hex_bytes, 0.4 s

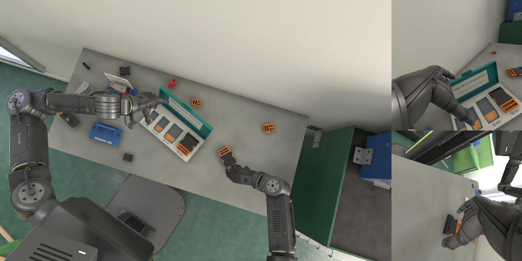R 182 1017 3, -5 88 47, -99 1 -12, 44, tips 13 1 105, 12 77 105, 5 37 61, -9 34 54, -18 34 48. L -112 880 200, 29 92 -26, -66 -1 -75, 61, tips 13 11 103, 13 -89 104, 5 -37 63, -9 -34 56, -18 -33 50. Base. Camera 1911, 2 99 15, 100 -2 0

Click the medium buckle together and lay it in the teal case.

83E6FE5469B0798AF875C8008008008008008008008008008017FB80F800800800B346E7A246EC6C7B523D8800800800800800800800800800800800800800800800800800800
